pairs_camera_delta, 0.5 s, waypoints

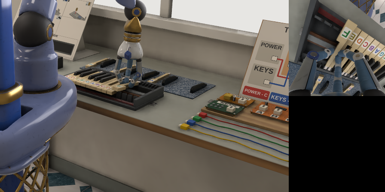R -61 -47 1688, -12 95 27, -82 -25 52, 9, tips 0 -16 147, 7 8 144, -6 8 144. Base. Camera 611, 5 -93 -35

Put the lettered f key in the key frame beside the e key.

position x=-1 y=-3 z=+0 grip=+14 thumb thumb_x=+0 thumb_y=-6 thumb_z=-1 index index_x=+9 index_y=+3 index_z=+1 middle middle_x=-9 middle_y=+3 middle_z=+2 | base forward=+0 left=+0 turn_left=+0.0
